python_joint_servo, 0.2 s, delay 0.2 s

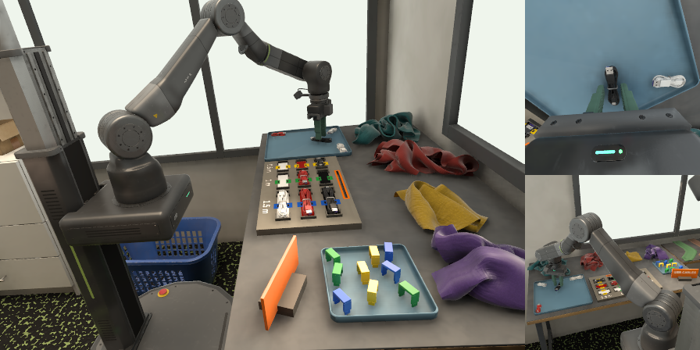R joints -39 60 55 0 64 -112, 611 357 30, 0 -1 -100, 49 87 0, 30. Torso joints 422. Base. Camera 510 -841 433, -10 90 -41, 99 6 -11
arm.servo_j([-0.675, 1.056, 0.968, -0.005, 1.119, -1.952])
arm.gripper.move(0.030)
torso.move(0.422)
base.move(0.000, 0.000, 0.000)

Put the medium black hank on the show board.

arm.servo_j([-0.674, 1.067, 0.968, -0.005, 1.110, -1.953])
arm.gripper.move(0.001)
